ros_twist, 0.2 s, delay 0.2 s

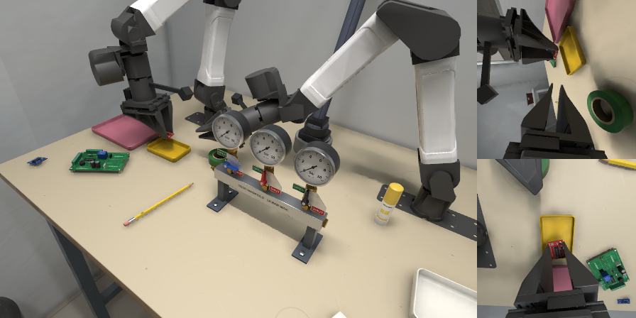R 251 -299 57, -1 13 -99, 96 26 3, 24. L 219 -210 77, 68 -64 -37, -16 36 -92, 14. Camera 673 207 436, -68 -45 -58, -58 81 4

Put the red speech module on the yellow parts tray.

right_twist: {linear: {x: -0.005, y: 0.016, z: -0.072}, angular: {x: 0.00, y: -0.01, z: 0.03}}
right_gripper: {position: 0.020}
left_twist: {linear: {x: 0.000, y: 0.000, z: 0.000}, angular: {x: 0.00, y: 0.00, z: 0.00}}
left_gripper: {position: 0.014}
